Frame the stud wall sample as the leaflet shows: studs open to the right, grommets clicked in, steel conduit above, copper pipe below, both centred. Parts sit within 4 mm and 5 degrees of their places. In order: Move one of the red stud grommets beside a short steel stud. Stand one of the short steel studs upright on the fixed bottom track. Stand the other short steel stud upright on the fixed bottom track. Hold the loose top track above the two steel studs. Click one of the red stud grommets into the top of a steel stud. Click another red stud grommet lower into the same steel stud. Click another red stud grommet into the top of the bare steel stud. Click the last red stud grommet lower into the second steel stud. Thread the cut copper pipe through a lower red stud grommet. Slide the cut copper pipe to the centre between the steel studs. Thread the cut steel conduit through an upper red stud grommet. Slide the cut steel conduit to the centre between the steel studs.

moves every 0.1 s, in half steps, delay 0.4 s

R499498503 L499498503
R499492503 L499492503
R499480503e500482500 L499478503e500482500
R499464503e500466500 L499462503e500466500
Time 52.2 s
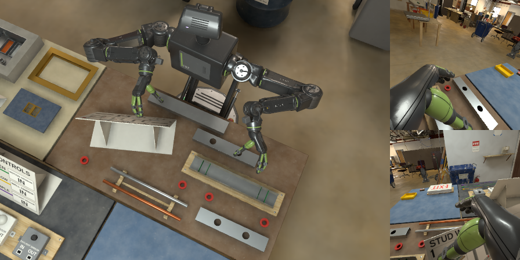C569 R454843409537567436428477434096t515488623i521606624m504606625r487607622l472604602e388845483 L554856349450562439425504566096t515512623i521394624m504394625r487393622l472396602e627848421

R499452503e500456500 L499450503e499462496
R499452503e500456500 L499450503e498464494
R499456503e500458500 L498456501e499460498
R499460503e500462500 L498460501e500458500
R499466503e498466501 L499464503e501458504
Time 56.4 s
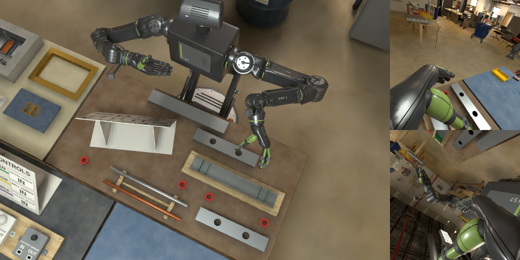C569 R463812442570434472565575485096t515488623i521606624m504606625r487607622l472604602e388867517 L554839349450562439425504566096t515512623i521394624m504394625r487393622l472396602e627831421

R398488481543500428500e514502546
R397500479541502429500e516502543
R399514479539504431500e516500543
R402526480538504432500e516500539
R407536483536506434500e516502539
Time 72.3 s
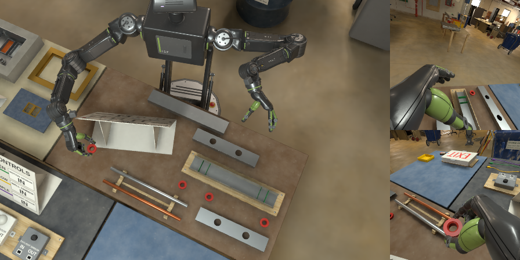C569 R387873375564576491481505402023t515520625i515572625m506545563r490542556l478542551e361858476 L565839384471562427408504540096t515512623i521394624m504394625r487393622l472396602e613831476

R594460514498482502500
R594460514498482502500
R592462514498482502500
R584466512498484502500
R568470510498488500500
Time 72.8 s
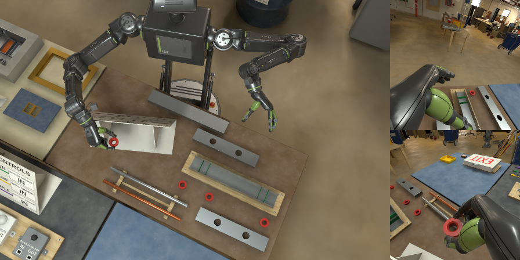C569 R416861379563577502498504400023t515520625i515572625m506545563r490542556l478542551e365856468 L565839384471562427408504540096t515512623i521394624m504394625r487393622l472396602e613831476

R548478510498492500500
R526488508500494500500
R510494504
hold
R498496502
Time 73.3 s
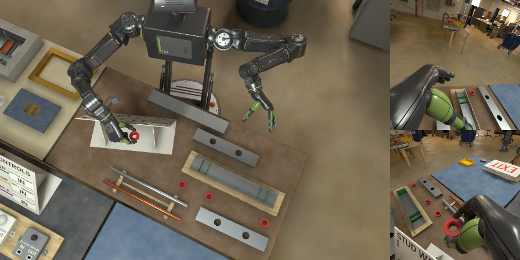C569 R437853382562578508511502401023t515520625i515572625m506545563r490542556l478542551e371854459 L565839384471562427408504540096t515512623i521394624m504394625r487393622l472396602e613831476

hold
hold
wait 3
Rt500512498r500501500
hold
hold
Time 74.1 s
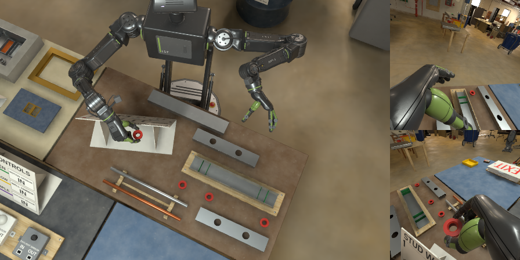C569 R439853382562578510512502401023t515520625i515572625m506545563r490542556l478542551e372853459 L565839384471562427408504540096t515512623i521394624m504394625r487393622l472396602e614831476

B500502500
B500508500
B501516500
B501525500
R508498500 B501533501
B501540501
B502546501
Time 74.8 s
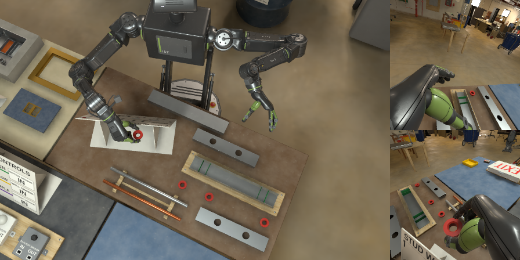C569 R440853382562578509512502401023t514520625i515572625m506545563r490543556l478542551e375853458 L566838384471562427408504540096t515512623i521394624m504394625r487393622l472396602e617831475

B502551500
B502555500
B502558501
B502559501
B502559501
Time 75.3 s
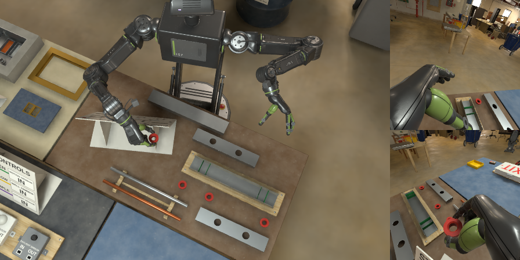C569 R461853376562578510513502401023t514520625i515572625m506545563r490543556l478542551e398853452 L588839379471562427408504540096t515512623i521394624m504394625r487393622l472396602e639831470

B502559500
B502556500
B502553501
B502547501
B502542500
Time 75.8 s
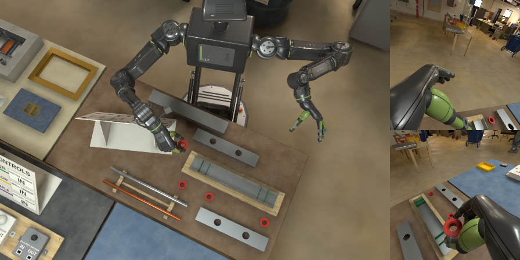C569 R490853369561578510513502401023t514520625i515572625m506545563r490543556l478542551e423853445 L617839372471562427408504540096t515512623i521394624m504394625r487393622l472396602e665831464

B501535500
B501527501
B501520501
B500511500
hold
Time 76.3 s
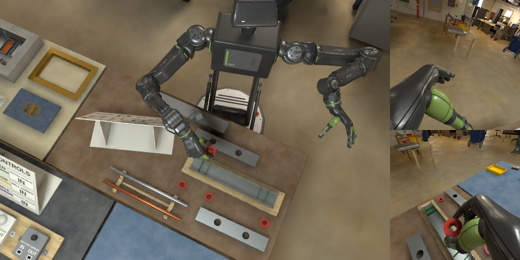C569 R518853362561578510513502401023t514520625i515572625m506545563r490543556l478542551e450853439 L645839365471562427408504540096t515512623i521394624m504394625r487393622l472396602e692831456

hold
hold
hold
hold
hold
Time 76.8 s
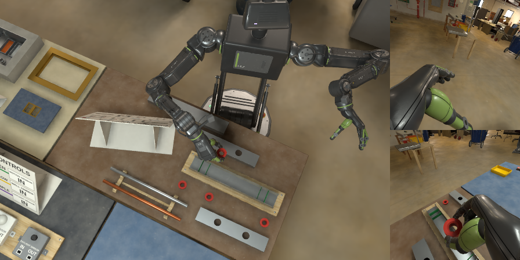C569 R527853360561578510513502401023t514520625i515572625m506545563r490543556l478542551e459853437 L653839363471562427408504539096t515512623i521394624m504394625r487393622l472396602e701831454

hold
hold
hold
E496495
E480477
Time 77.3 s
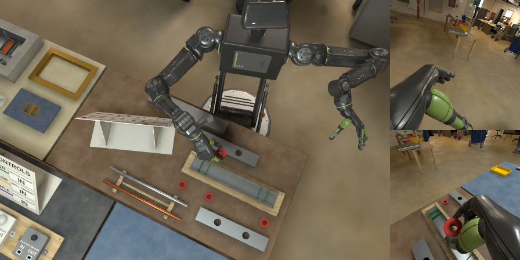C569 R527853360561578510513502401023t514520625i515572625m506545563r490543556l478542551e459853436 L653839363471562427408504539096t515512623i521394624m504394625r487393622l472396602e701831455

L500498502 E462454
E451441
E459450
hold
hold
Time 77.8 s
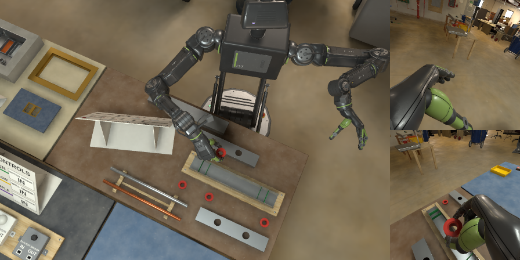C569 R526853360561578510513502401023t514520625i515572625m506545563r490543556l478542551e459853436 L653839363471562427408504539096t515512623i521394624m504394625r487393622l472396602e701831455

hold
hold
hold
hold
R500500502
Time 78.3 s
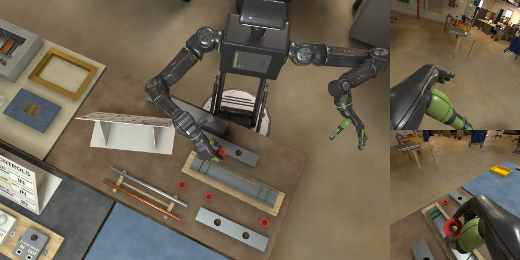C569 R526853360561578510513502401023t514520625i515572625m506545563r490543556l478542551e459853436 L653839363471562427408504539096t515512623i521394624m504394625r487393622l472396602e701831455

R507504503500498500500
R517512505500496500500
R534526507500494500500
R551540510500492498500
R566552511500488498500
R576558511498486498500
R578562511498486498500
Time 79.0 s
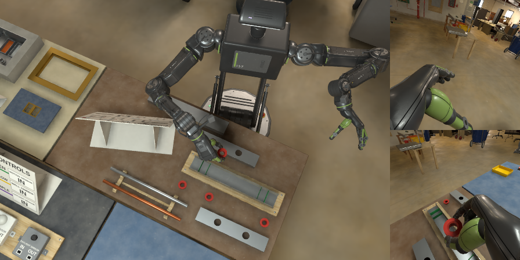C569 R529854360561578511515502401023t514520625i515572625m506545563r490543556l478542551e460854436 L653839363471562427408504539096t515512623i521394624m504394625r487393622l472396602e701831455

R580564512500486500500
R578562511500486500500
R578560511500486498500
R578562513500486498500
R578562513498484498500
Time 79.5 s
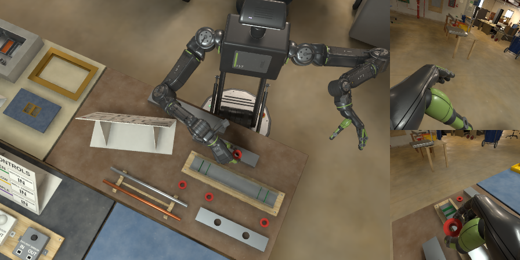C569 R549871363560578518527502404023t514520625i515572625m506545563r490543556l478542551e470865431 L653839363471562427408504539096t515512623i521394624m504394625r487393622l472396602e701831455

R580562510498484498500
R578560511500486498500e556522486
R578560513500486498500e559520488
R576562511498488498500
R567560509498490500500
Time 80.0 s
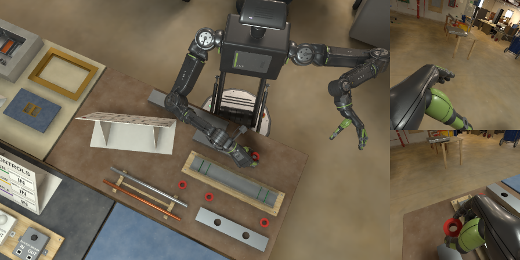C569 R570887365558577526540501408023t514520625i515572625m506545563r490543556l478542551e481872428 L653839363471562427408504539096t515512623i521394624m504394625r487393622l472396602e701831455

R553556510498490500500
R530550506
R511546504
R501532504
R498520502500500500500
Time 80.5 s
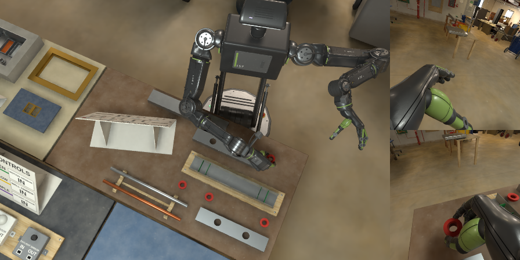C569 R592907368554577534553501415023t514520625i515572625m506545563r490543556l478542551e500880425 L653839363471562427408504539096t515512623i521394624m504394625r487393622l472396602e701831455

hold
hold
hold
hold
R498504500500500498500
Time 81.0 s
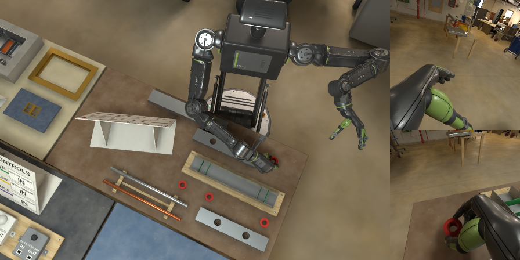C569 R595916368554577535554500416023t514520625i515572625m506545563r490543556l478542551e503883427 L653839363471562427408504539096t515512623i521394624m504394625r487393622l472396602e701831455

R498512500
R500520500500500498500
R500522498497500496500
R500520500
R498514502
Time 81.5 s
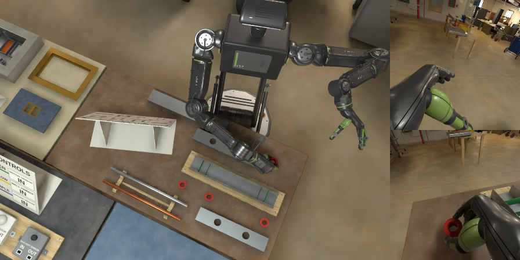C569 R595917368554577535554500416023t514520625i515572625m506545563r490543556l478542551e503883427 L653839363471562427408504539096t515512623i521394624m504394625r487393622l472396602e701831455

R498508502t502512498
R498504502
hold
hold
hold
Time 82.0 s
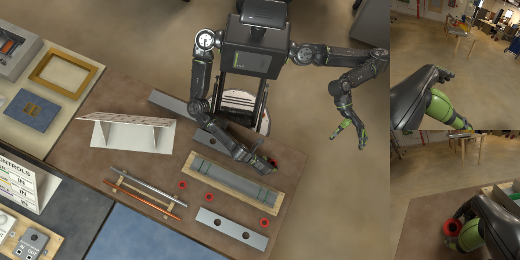C569 R595923367555576534554498416023t514520625i515572625m506545563r490543556l478542551e505886428 L653839363471562427408504539096t515512623i521394624m504394625r487393622l472396602e701831455

Rt500506499i501494499
Rt499500500i500499500
R498498500t500498500i500502500
Rt500496500i500504500
Rt500492500i500509500m500499503r500499502l500499501
Ri500509500m500500506r500500504l501497503
Rt500496500i500505500m500500506r500498506l501498505
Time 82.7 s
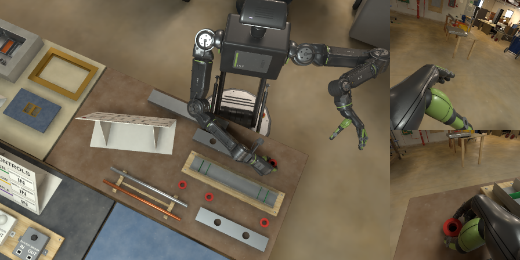C569 R595923367555576534554498416025t515519625i515572626m506545563r490543556l478542551e506886429 L653839363471562427408504539096t515512623i521394624m504394625r487393622l472396602e701831455

Rm500500506r500499503
Rm500499505r500497504
Rm500499504r500498503l500501503
Rm500500503
Rr500500502l500500503
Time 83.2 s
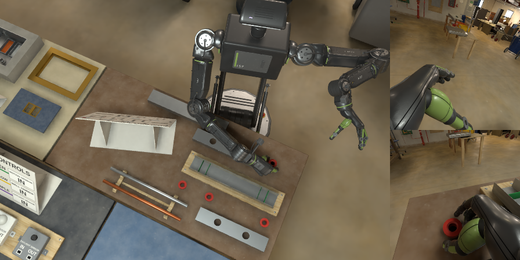C569 R595924367555576534554498416037t515512625i515582626m506544569r490542561l479539555e506886429 L653839363471562427408504539096t515512623i521394624m504394625r487393622l472396602e701831455

Rt500501500
Rr500501501
Rr500501501 Li501500500r500508501l500501501
Li502500500m501500500r500538496l502520507
Lm502500500r502563471l505552499
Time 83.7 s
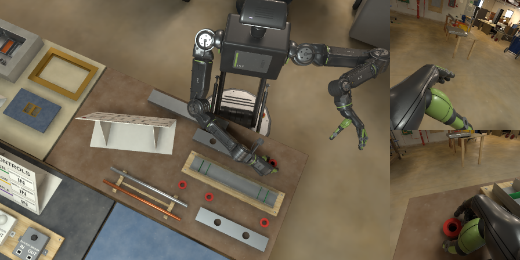C569 R595924367555576534554498416036t515512625i515581626m506544574r490540565l478539559e506886429 L653839363471562427408504539096t515512623i521394624m504394625r487393622l472396602e701831455

Li502500500r502555450l507563472
Lr502529451l505544452
Lr501506471l502515459
hold
Lr501499497l500499495
R498492502 Lr500500498l501500498
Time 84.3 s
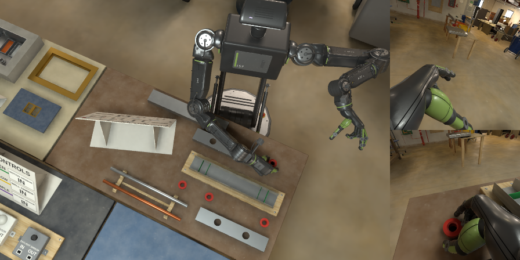C569 R595924367555576534554498416035t515512625i515581626m506544574r490540566l478539559e506886429 L653839363471562427408504539096t515512623i523395624m506394625r489459585l478456591e701831455

R498484502 Lr500500499
R496470503
R495454505
R484446511499500496500e469488496
R466446521496502489500e445500511
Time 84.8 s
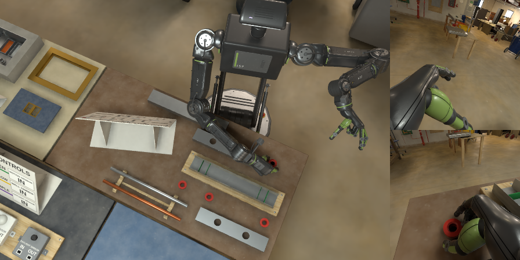C569 R595922367555576534554498416035t515512625i515581626m506544574r490540566l478539559e505886428 L653839363471562427408504539096t515512623i524395624m506394625r490460566l479461560e701831455

R442454536492504483500
R424460548491504477500
R415464552491504475500
R413466553491504475500
R413468553489504476500
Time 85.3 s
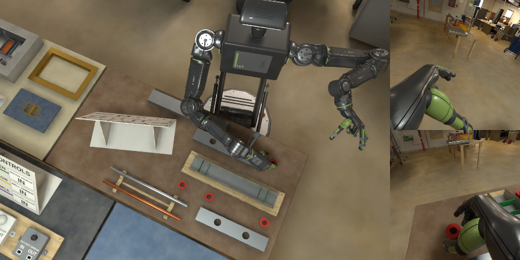C569 R588909372561573530552492415035t515512625i515581626m506544574r490540566l478539559e492886431 L653839363471562427408504539096t515512623i524395624m506394625r490460566l479461560e701831455

R413470553488506480500
R412470551485508485500
R410470549483510489500
R408472549483512495500e433476591
R408474547480512502500e435464591
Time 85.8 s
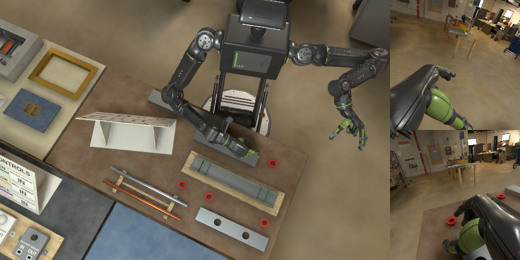C569 R568901384576562520544474414035t515512625i515581626m506544574r490540566l478539559e474891449 L653839363471562427408504539096t515512623i524395624m506394625r490460566l479461560e701831455

R407474545478514504500e442458594
R407476544479516506500
R407476544481516506500
R407476544479516506500
R413478542479516506500e482448600
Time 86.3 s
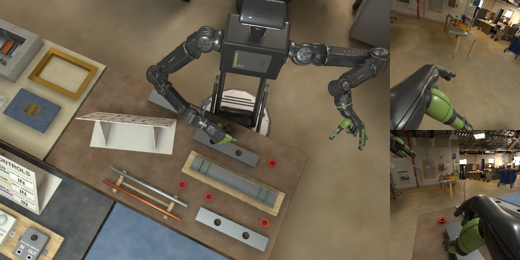C569 R543893396579561501534457416035t515512625i515581626m506544574r490540566l478539559e455887474 L653839363471562427408504539096t515512623i524395624m506394625r490460566l479461560e701831455

R422482536483514506500
R429484533485512505500
R423482534483514506500
R414480538481516506500
R408480541479516508500
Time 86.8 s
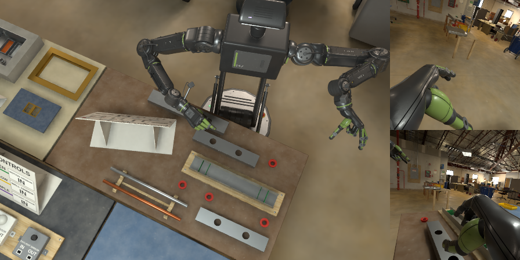C569 R519886407573564476524443421035t515512625i515581626m506544574r490540566l478539559e445872502 L653839363471562427408504540096t515512623i524395624m506394625r490460566l479461560e701831455

R405480544479516508500e568536572
R412482540483516506500e560528555
R423486534485514505500e550526537
R444490524489510504500e535520521
R462494514492506502500e521514512
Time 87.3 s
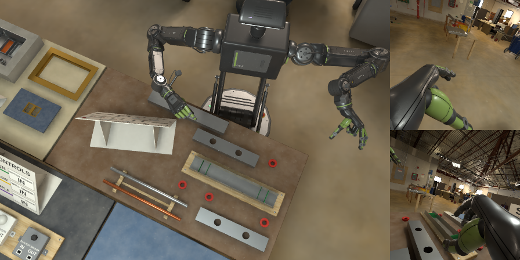C569 R494880418564562453518430431035t515512625i515581626m506544574r490540566l478539559e459878530 L653839363471562427408504539096t515512623i524395624m506394625r490460566l479461560e701831455

R479498506496504501500
hold
hold
hold
hold
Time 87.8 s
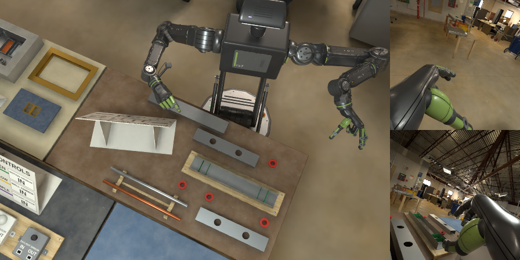C569 R481877424557558442515424437035t515512625i515581626m506544574r490540566l478539559e467882535 L653839363471562427408504539096t515512623i524395624m506394625r490460566l479461560e701831455

R500500498
R499500496
R499500496
hold
R500500498
hold
B499499499
B494494494
B486485484
B476475473
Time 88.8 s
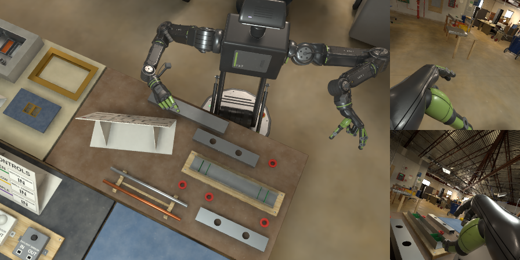C569 R481877423557558442515424437035t515512625i515581626m506544574r490540566l478539559e468883535 L653839363471562427408504539096t515512623i524395624m506394625r490460566l479461560e701831455

B468466465
B462461460
B459458457
B458458455
B461461458
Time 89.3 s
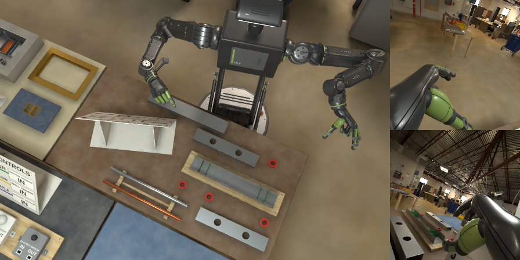C569 R471877437553559439511424436035t515512625i515581626m506544574r490540566l478539559e464883555 L640840367467562429411504545096t515512623i524395624m506394625r490460566l479461560e690831457

B467466464
B474473471
B482482480
B492491491
hold
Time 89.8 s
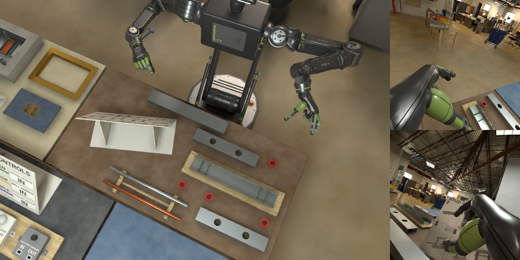C569 R449877478544558431501423436035t515512625i515581626m506544574r490540566l478539559e460883590 L605838384457562434418504558096t515512623i524395624m506394625r490460566l479461560e671831463

hold
hold
hold
hold
hold
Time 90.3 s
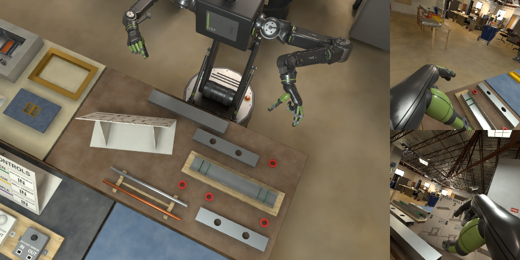C569 R442877496539558429497423436035t515512625i515581626m506544574r490540566l478539559e459882606 L592838392453562437422504563096t515512623i524395624m506394625r490460566l479461560e662831467

hold
hold
L496504497501502497500
L490510498503504492500t500495501i500507501m500506500
L481518498503508485500t500490501i500508501m500510500
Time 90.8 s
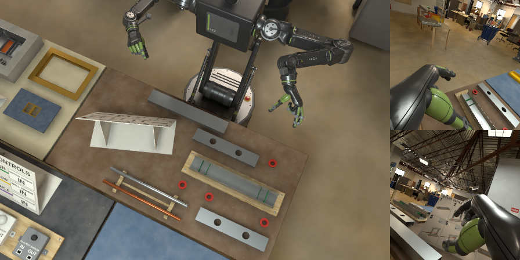C569 R442877495539558429497423436035t515512625i515581626m506544574r490540566l478539559e459883606 L592839392453562437422504563096t515512623i524395624m506394625r490460566l479461560e662831467

L473526496503512480500t500492501i500507501m500505500
L466536495506516477500t500495500i500504500m500505500
L464542496508518471500t500490501i500506500m500505500r500500499l500500499
L461542495507520470500t500499500i500501500m500503500r500499500l500500499
L461542495507520470500r500499500l500499500
